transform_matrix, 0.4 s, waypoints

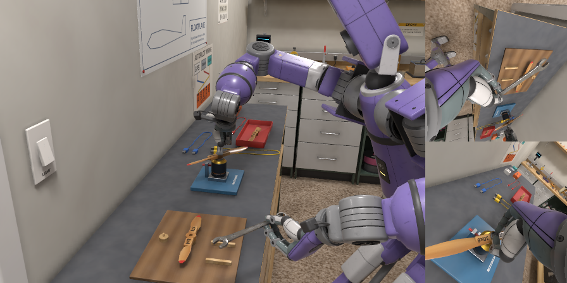R 457 -251 104, 1 -1 -100, -16 -99 0, 3, tips 17 34 106, 18 57 108, 7 45 63, -10 43 56. L 420 244 149, 43 -90 0, 0 0 100, 0, tips 16 -40 124, 24 -54 125, 6 -53 124, -10 -38 58. Base. Camera 623 916 583, -11 -93 -35, -99 12 1
right matrix: 0.987 -0.159 0.008 0.457 -0.159 -0.987 -0.006 -0.251 0.009 0.004 -1.000 0.104; gripper: 0.003; thumb: 0.017 0.034 0.106; index: 0.018 0.057 0.108; middle: 0.007 0.045 0.063; ring: -0.010 0.043 0.056
left matrix: 0.902 -0.004 0.432 0.420 0.432 0.000 -0.902 0.244 0.004 1.000 0.002 0.149; gripper: 0.000; thumb: 0.016 -0.040 0.124; index: 0.024 -0.054 0.125; middle: 0.006 -0.053 0.124; ring: -0.010 -0.038 0.058
base: 0.000 0.000 0.000

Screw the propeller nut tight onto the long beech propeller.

right matrix: 0.994 -0.114 0.005 0.458 -0.114 -0.994 -0.005 -0.251 0.005 0.005 -1.000 0.103; gripper: 0.000; thumb: 0.017 0.036 0.106; index: 0.019 0.055 0.107
left matrix: 0.902 -0.005 0.432 0.420 0.432 0.000 -0.902 0.243 0.005 1.000 0.002 0.150; thumb: 0.018 -0.064 0.113; index: 0.021 -0.042 0.120; middle: 0.005 -0.042 0.118
